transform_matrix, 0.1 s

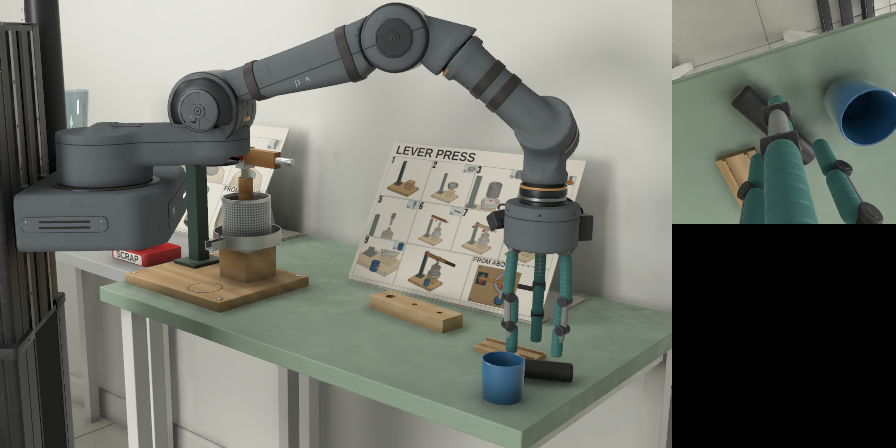R 669 -116 61, 0 -1 -100, -33 -95 1, 54. Base. Camera 326 -1242 484, 5 97 -22, 100 -5 0
matrix: 0.945 -0.326 -0.004 0.669 -0.326 -0.945 -0.006 -0.116 -0.002 0.007 -1.000 0.061; gripper: 0.054
base: 0.000 0.000 0.000

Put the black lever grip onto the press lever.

matrix: 0.948 -0.318 -0.004 0.669 -0.318 -0.948 0.003 -0.115 -0.005 -0.002 -1.000 0.041
